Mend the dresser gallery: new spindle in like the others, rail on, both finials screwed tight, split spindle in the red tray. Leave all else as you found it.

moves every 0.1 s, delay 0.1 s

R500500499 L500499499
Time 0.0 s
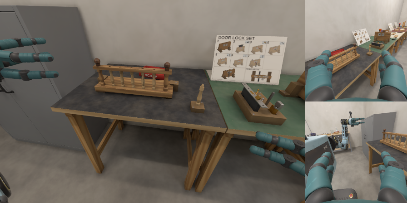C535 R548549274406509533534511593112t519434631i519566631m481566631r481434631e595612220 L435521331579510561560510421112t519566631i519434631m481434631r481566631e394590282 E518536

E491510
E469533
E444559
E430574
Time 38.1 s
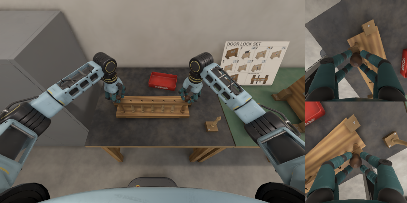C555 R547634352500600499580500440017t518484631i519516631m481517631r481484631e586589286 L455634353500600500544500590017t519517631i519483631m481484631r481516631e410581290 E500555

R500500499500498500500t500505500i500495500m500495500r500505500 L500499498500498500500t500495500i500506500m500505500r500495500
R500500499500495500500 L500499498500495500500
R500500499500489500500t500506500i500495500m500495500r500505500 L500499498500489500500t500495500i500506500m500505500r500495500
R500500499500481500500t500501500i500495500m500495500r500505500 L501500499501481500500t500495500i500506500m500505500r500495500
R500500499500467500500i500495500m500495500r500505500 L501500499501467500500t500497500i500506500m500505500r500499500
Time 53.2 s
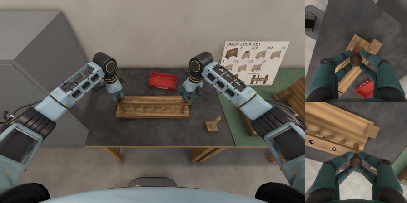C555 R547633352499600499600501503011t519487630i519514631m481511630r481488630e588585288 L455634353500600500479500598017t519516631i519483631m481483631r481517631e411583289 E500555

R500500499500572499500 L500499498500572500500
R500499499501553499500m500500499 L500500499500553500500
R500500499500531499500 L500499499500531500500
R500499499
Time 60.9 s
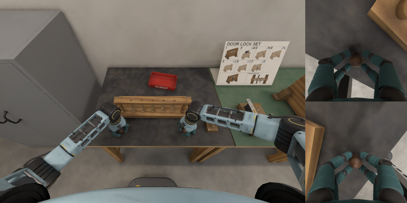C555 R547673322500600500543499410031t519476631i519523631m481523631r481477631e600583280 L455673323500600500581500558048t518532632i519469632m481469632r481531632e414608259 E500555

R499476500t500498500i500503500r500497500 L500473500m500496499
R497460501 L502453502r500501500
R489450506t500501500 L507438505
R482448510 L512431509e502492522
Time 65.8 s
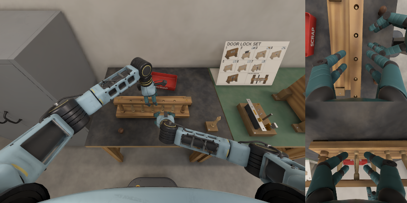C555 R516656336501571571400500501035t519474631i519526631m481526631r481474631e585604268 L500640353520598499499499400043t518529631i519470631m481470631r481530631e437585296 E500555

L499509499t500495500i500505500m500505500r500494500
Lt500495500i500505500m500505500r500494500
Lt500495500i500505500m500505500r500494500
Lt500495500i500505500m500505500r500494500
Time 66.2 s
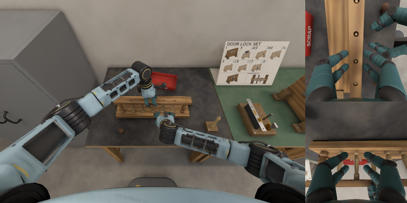C555 R516656336501571571400500501035t519474631i519526631m481526631r481474631e585604268 L500643353520598499500499400031t518523631i519476631m481476631r481523631e438586296 E500555

L500500499t500495500i500505500m500505500r500494500
Lt501500500i500505500m500500501r500494500
Lt500491497i500514496m500514496r500485495
Lt500481492i500528487m500529487r500472486
Lt500474487i500538478m500539478r500462477
hold
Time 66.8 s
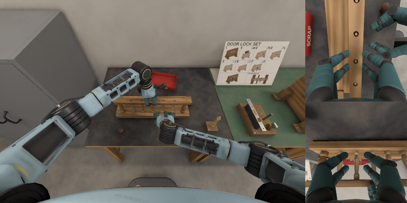C555 R516656336501571571400500501035t519474631i519526631m481526631r481474631e585604268 L500643353520598499500499400023t519519630i519479631m481479631r481519631e438586296 E500555

Lt500476489m500537479
L500498498
L500494498
L499488498
L499483499
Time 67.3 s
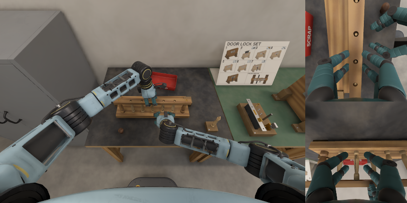C555 R516656336501571571400500501035t519474631i519526631m481526631r481474631e585604268 L500642352520598499500499400023t519519630i519479631m481479631r481518631e437586296 E500555

L499481499
L500480499
L499479498
L494477496500496500500
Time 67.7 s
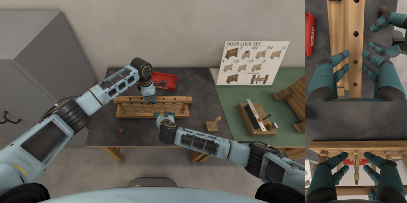C555 R516656336501571571400500501035t519474631i519526631m481526631r481474631e585604268 L500636352520598499500499400023t519519630i519479631m481479631r481518631e436584297 E500555

L487476494500492501500
L476481489499484502500
L466488485499478502500
L458494483498473502500
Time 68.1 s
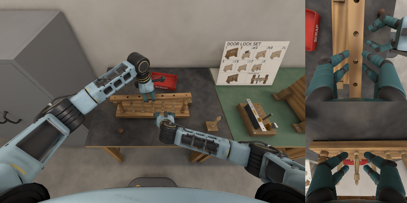C555 R516656336501571571400500501035t519474631i519526631m481526631r481474631e585604268 L496630351519598501510499400023t519519630i519479631m481479631r481518631e429585295 E500555

L455497481498470503500
L454498481499469503500
L454499481499469503500
L454499481499469502500
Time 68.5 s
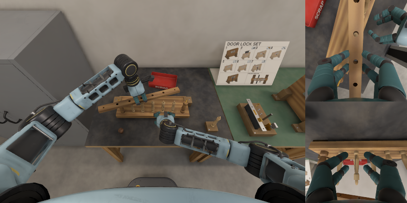C555 R516656336501571570400500501035t519474631i519526631m481526631r481474631e585604268 L482629346516599506540499408023t519519630i519479631m481479631r481518631e418588289 E500555

L454499480499469502500e464503476
L454499480500469501500
R500500500 L454499480500469501500
R500504506 L454499481500469501500
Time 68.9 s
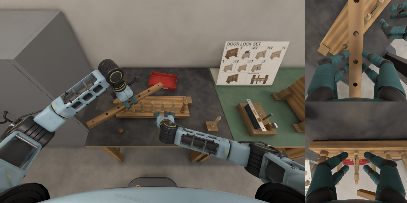C555 R516656337501571570400500501035t519474631i519526631m481526631r481474631e585604269 L466629340512599511571500429023t519519630i519479631m481479631r481518631e406590281 E500555

R500509512 L454499481500469501500
R500512517 L454499481501469500500
R500513519 L455499481501469500500
R500511519 L455499481502469499500
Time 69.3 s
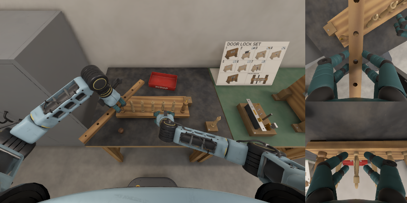C555 R516660341501571570400500501035t519474631i519526631m481526631r481474631e583604270 L452629334507599515590500457023t519519630i519479631m481479631r481518631e396589271 E500555

R501509518 L455498481502469499500
R501507516 L455498480502470499500
R501506514 L457498481503471499500t500477490i500538478m500538478
R501504510 L468499486502479499500e479482477
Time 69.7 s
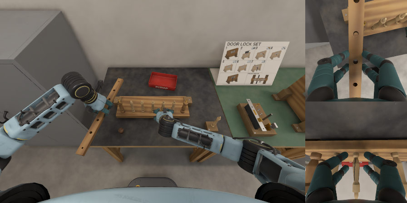C555 R516662346501571571400500501035t519474631i519526631m481526631r481474631e581604272 L440629330504598519599499484023t519519630i519479631m481479631r481518631e387585260 E500555

R500503506 L481499491501487500500
hold
hold
hold
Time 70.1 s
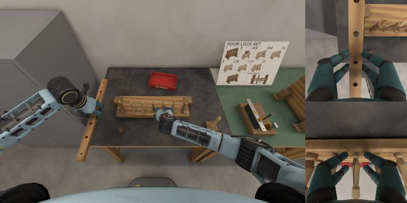C555 R516663349501571571400500501035t519474631i519526631m481526631r481474631e580604273 L433628327502598521600499499023t519519630i519479631m481479631r481518631e384581257 E500555

hold
hold
R501499499
hold
R502499499 L502499499
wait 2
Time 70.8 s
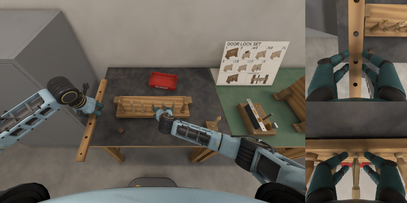C555 R516663349501571571400500501035t519474631i519526631m481526631r481474631e580604273 L433628327501598521600499500023t519519630i519479631m481479631r481518631e384581257 E500555

hold
hold
Rm500493501r500506502
Rm500485496r500515496
hold
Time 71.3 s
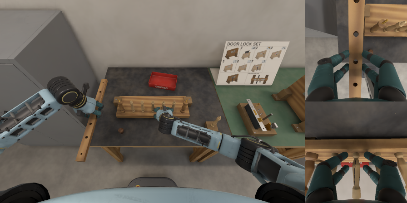C555 R516663349501571571400500501035t519474631i519526631m481521631r481479632e580604273 L433628327501598521600499500023t519519630i519479631m481479631r481518631e384581257 E500555

Rm500486496r500514496
Rm500486495r500514495
Rr500514495
Rm500487494r500514494
hold
Lt500478490r501464478
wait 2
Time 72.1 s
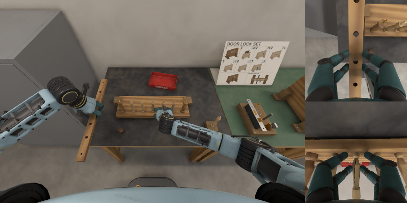C555 R516663349501571571400500501035t519474631i519526631m481515629r481485629e580604273 L433628327501598521600499500023t519519630i519479631m481479631r481518631e384581257 E500555

R501494499
R501488499
R501483499
R501478499e507493505
R501463499
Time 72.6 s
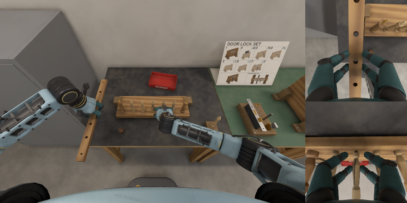C555 R516660349501571571400500501035t519474631i519526631m481515629r481485629e581603273 L433628327501598521600499500023t519519630i519479631m481479631r481518631e384581257 E500555

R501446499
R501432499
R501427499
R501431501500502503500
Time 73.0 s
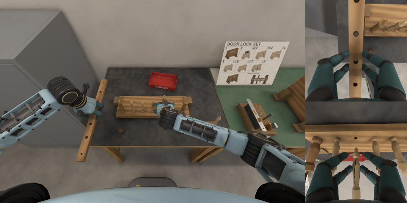C555 R516641348500571570400499501035t519474631i519526631m481515629r481485629e585599276 L433629327501598521600499500023t519519630i519479631m481479631r481518631e384581257 E500555

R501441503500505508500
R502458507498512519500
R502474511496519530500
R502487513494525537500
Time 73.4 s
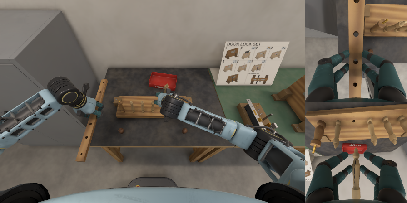C555 R516627350497572570401488508035t519474631i519526631m481515629r481485629e586598278 L433629327501598521600499500023t519519630i519479631m481479631r481518631e384581257 E500555

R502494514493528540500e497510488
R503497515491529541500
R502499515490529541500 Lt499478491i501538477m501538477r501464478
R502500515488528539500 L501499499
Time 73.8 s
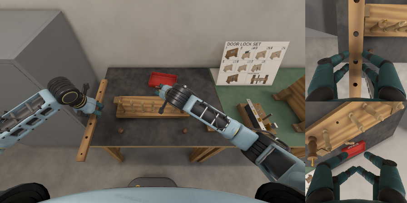C555 R516625355484574566425448541035t519474631i519526631m481507626r481494626e584601274 L433629327501598521600499500023t519519630i519479631m481479631r481518631e384582257 E500555

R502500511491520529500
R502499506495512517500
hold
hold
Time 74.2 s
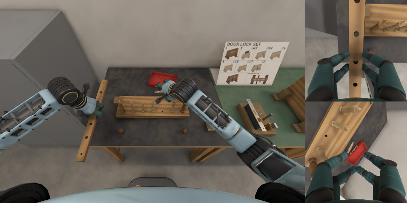C555 R516625358477574563449436557035t519474631i519526631m481507626r481494626e582604272 L433629327501598521600499500023t518519630i519480631m481479631r481518631e384582257 E500555

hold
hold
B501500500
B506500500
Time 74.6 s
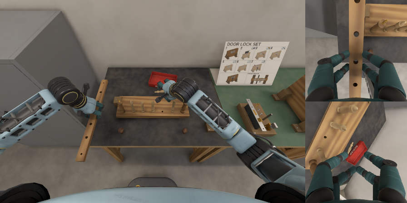C555 R516625358477574563449435557035t519474631i519526631m481507626r481494626e582604272 L433629327501598521600499500023t518519630i519480631m481479631r481518631e384582257 E500555

B515500500
B525500499
B534500499
B542500499
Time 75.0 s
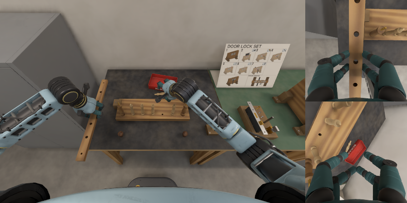C555 R516625359477574564449435557035t519474631i519526631m481507626r481494626e582604273 L433629328501598521600499500023t518519630i519480631m481479631r481518631e384582259 E500555

B548500499
B553500499
B556500499
B557500499
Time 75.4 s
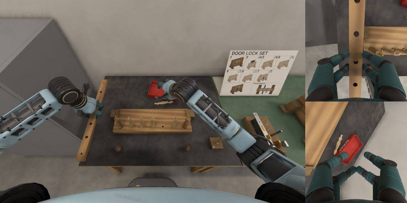C555 R516625358477574563449435557035t519474631i519526631m481507626r481494626e582604272 L433629327501598521600499500023t518519630i519480631m481479631r481518631e384582257 E500555

B556500499
B554500499
B550500499
B545500499
